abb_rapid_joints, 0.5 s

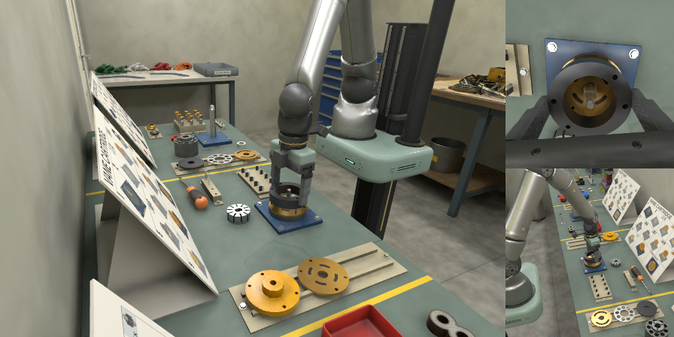R joints -28 30 1 118 -2 32 22, 429 217 70, 0 0 -100, -15 99 0, 94. Torso joints 515. Base. Camera 816 794 447, -40 -81 -42, -90 44 2
MoveAbsJ [-28.2,29.7,1.4,118.0,-1.8,32.2,22.3], vmax, fine, tool0;
g_MoveTo 94.4;
Set_torso [515.3];
Set_base [0.0,0.0,0.0];

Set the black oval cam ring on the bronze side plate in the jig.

MoveAbsJ [-28.3,31.5,1.3,118.3,-1.9,30.1,22.4], vmax, fine, tool0;
g_MoveTo 84.4;
